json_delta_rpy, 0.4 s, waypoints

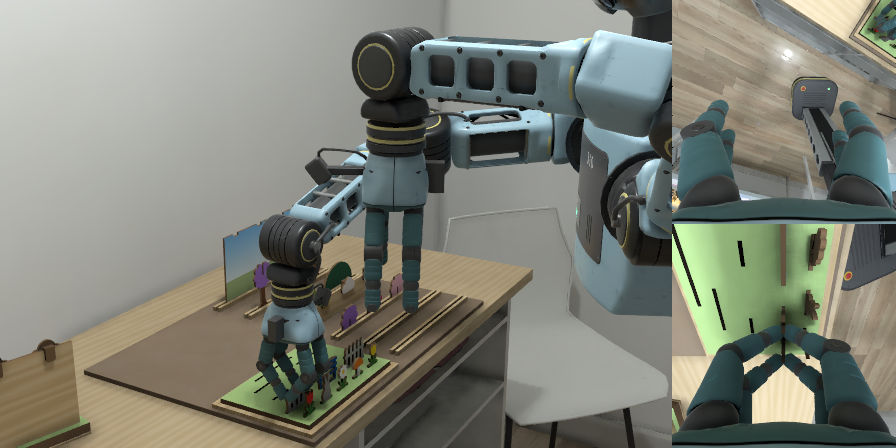R 516 30 56, 0 0 -100, -91 42 0, 0, tips 18 -7 130, 19 6 130, -19 6 130, -19 -8 130. L 363 306 335, 0 0 -100, 0 -100 0, 112, tips 19 66 131, 19 -66 131, -19 -66 131, -19 66 131. Base. Camera 324 1222 676, 10 -95 -30, -99 -11 -1

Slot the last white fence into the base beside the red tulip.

{"right": {"position": {"x": 0.4, "y": 0.1, "z": 0.9}, "grip": 0.07, "thumb": {"thumb_x": 0.0, "thumb_y": -5.2, "thumb_z": 0.3}, "index": {"index_x": 0.0, "index_y": 5.1, "index_z": 0.3}, "middle": {"middle_x": 0.0, "middle_y": 5.2, "middle_z": 0.3}, "ring": {"ring_x": 0.0, "ring_y": -5.1, "ring_z": 0.2}}, "left": {"position": {"x": 0.4, "y": -0.1, "z": 0.0}, "rotation": {"roll": 0.1, "pitch": 0.0, "yaw": 0.0}}}
